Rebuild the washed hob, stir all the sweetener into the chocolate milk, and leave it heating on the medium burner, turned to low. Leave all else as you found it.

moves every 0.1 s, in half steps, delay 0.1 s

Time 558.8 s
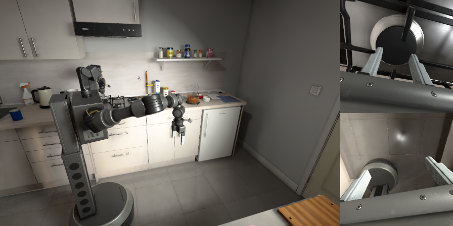C523 R514656496500600500546500411110e476572449 L296660728500600501527501404053e314563664

L501514496
L501508496
L501506496
L501502496
hold
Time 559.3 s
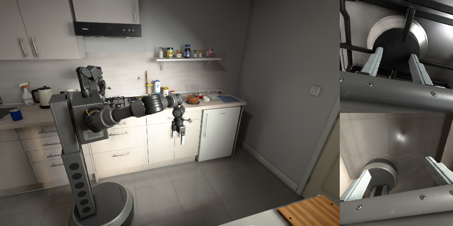C523 R514656496500600500546500411110e476572449 L296665729500600501527501404053e314567666

hold
hold
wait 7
L501496498502498501490
L501496498502498501490
L500496500500500500490
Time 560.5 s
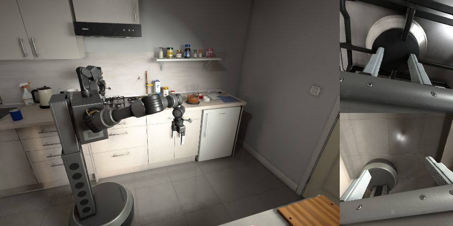C523 R514656495500600500546500411110e476572449 L297665728500600500528500404044e314567666

L500498500
hold
hold
L498496499
L498474499
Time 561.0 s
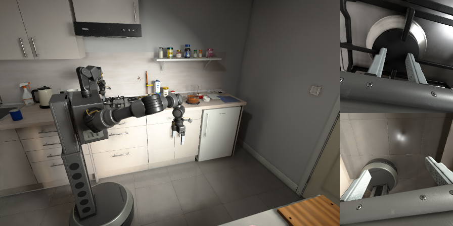C523 R514656495500600500546500411110e476572449 L297665728500600500528500404040e314567666

L501448498500500500525
L505432496501498498500
L512428487502494501500
L532446464500484500500
L558464441500474500500
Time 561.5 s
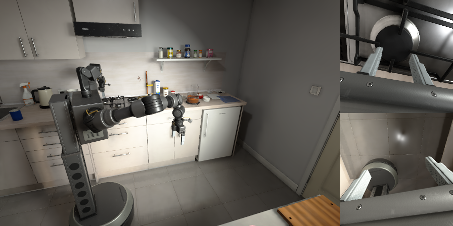C523 R514656495500600500546500411110e476572449 L297654727500600501529501404055e314560662

L579484419500464500500
L586492412500462500500
L572496424500468500500
L552498444498476499500
L526500472
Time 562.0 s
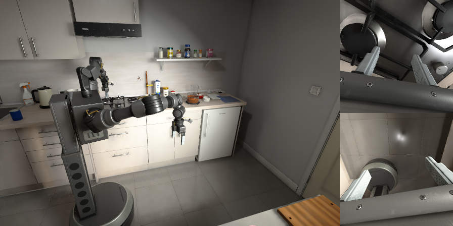C523 R514656495500600500546500411110e476572449 L316649709500600502555501416065e323543651

hold
L500502500500500500500
hold
hold
hold
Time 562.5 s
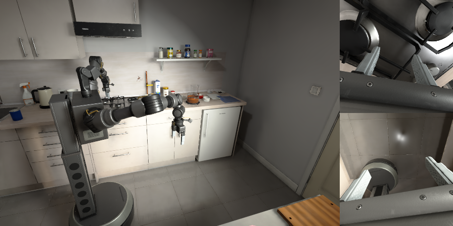C523 R514656495500600500546500411110e476572449 L318649706500600501558501419065e324541649

B502500499
B508500497
B516500494
B525500490
B534500487
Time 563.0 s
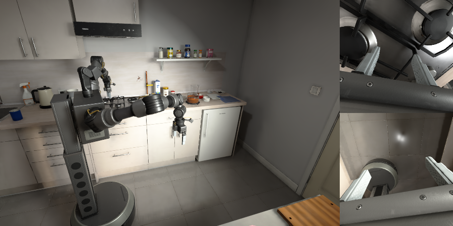C523 R517655495500600500545500411110e478572449 L323649708501600501557501418065e328541651

B543499484
B550499481
B555499479
R501502498 L503500500 B562499478
B566499475
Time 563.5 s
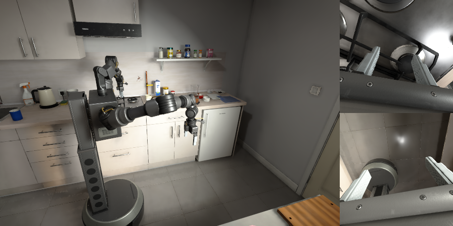C523 R537656494500600500539500408110e494572451 L359649720500600501551501414065e357541661

B570498473
B573498471
B573498472
B574498472
B573498472
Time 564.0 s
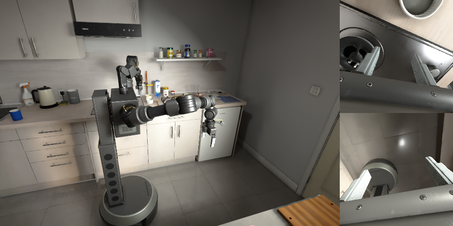C523 R568656491500600500530500405110e520572451 L413649733500600501542501409065e404541675

B571498473
B568498474
B563498475
B558499478
B553499481
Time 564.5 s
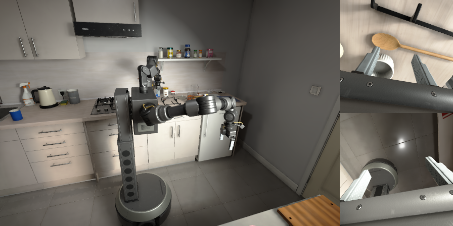C523 R597656484500600500520500402110e545572449 L467649740500600501533501406065e453541683

B546499483
R499498502 L497500500 B539499484
L496498499 B530500489
B521500492
B512500495
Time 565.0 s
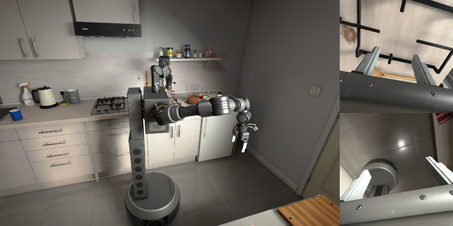C523 R614657479499600500515500401110e562572447 L497649742500600501528501404065e483541686

hold
R496496499
hold
hold
hold
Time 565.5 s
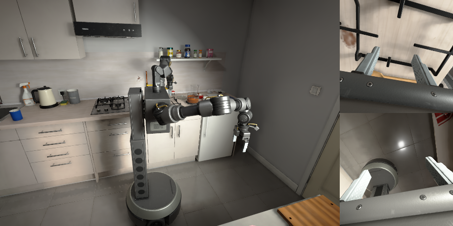C523 R615656479500600500515500401110e564572447 L499649742501600501528501404065e487541686

hold
hold
hold
hold
hold
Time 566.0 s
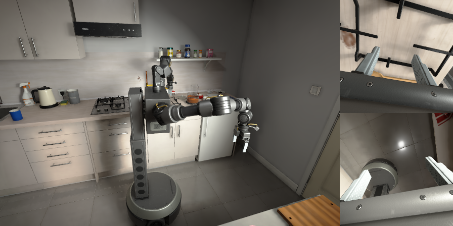C523 R615656478500600500514500401110e564572447 L499649742501600501528501404065e487541686

L503522502
L505544506
L505556506499500502500
L505552506
L502546504
